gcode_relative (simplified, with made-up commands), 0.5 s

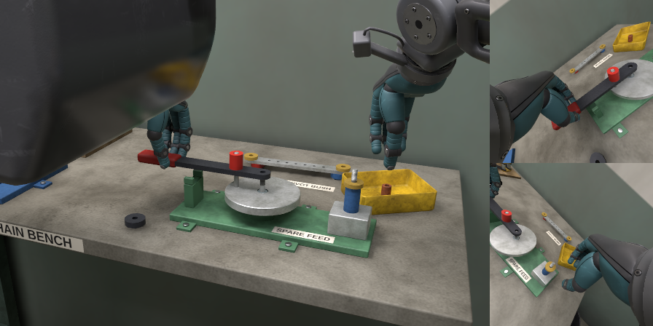R 454 -241 141, 0 0 -100, 95 30 0, 37, tips 15 21 125, 21 73 125, 4 74 125, -12 73 121. L 458 86 88, 1 -8 -100, -99 16 -3, 20, tips 15 -28 125, 21 -64 126, 4 -62 125, -13 -60 122. Base. Camera -218 -278 383, 87 31 -38, 34 -94 1

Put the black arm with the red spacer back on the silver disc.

T1 G91 G1 X0.0 Y0.0 Z0.0 A0.0 B0.0 C0.0 S37.7
T2 G91 G1 X0.0 Y-0.1 Z-3.3 A0.0 B0.0 C0.0 S5.4
